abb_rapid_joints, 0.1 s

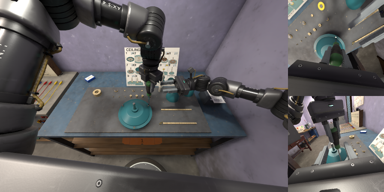R joints 78 43 -99 98 0 45 -109, 509 -62 217, -18 98 -6, 98 19 0, 50. L joints 122 0 -114 96 -63 30 -35, 491 15 220, 0 0 -100, -66 -75 0, 29. Torso joints 695. Base. Head 6 50. Camera 127 7 587, 64 6 -77, 10 -100 0
T_ROB_R: MoveAbsJ [78.5,43.4,-98.6,98.0,-0.4,44.8,-108.5], vmax, fine, tool0;
T_ROB_R: g_MoveTo 50.5;
T_ROB_L: MoveAbsJ [122.4,0.2,-114.1,96.1,-62.6,29.9,-35.2], vmax, fine, tool0;
T_ROB_L: g_MoveTo 29.2;
Set_torso [695.4];
Set_base [0.0,0.0,0.0];
Set_head [5.7,49.9];

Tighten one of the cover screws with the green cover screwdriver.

T_ROB_R: MoveAbsJ [78.5,43.4,-98.6,98.1,-0.4,44.8,-108.5], vmax, fine, tool0;
T_ROB_L: MoveAbsJ [119.5,1.0,-109.4,95.4,-68.3,27.7,-4.8], vmax, fine, tool0;
T_ROB_L: g_MoveTo 0.0;
Set_base [-0.1,0.0,0.0];
